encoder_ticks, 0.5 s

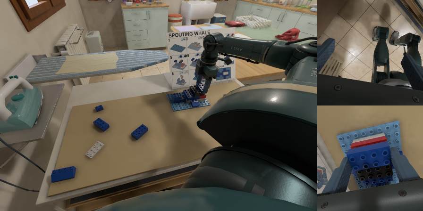R joints 67 94 -75 83 -87 82 -68, 343 -612 909, 1 0 -100, -85 53 -1, 62. L joints -6 121 33 125 -50 91 -133, 301 282 1125, 0 0 -100, 0 -100 0, 110. Torso joints 374. Base. Head -45 43. Camera 88 -59 1308, 52 -52 -68, -71 -71 0
2815,3113,1196,2995,1053,2983,1273,62,1983,3424,2426,3475,1477,3083,530,110,374,0,0,2048,1535,2533

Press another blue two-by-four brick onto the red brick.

2803,3108,1185,2993,1056,2960,1274,51,1982,3426,2427,3474,1477,3082,530,110,374,0,0,2048,1535,2533
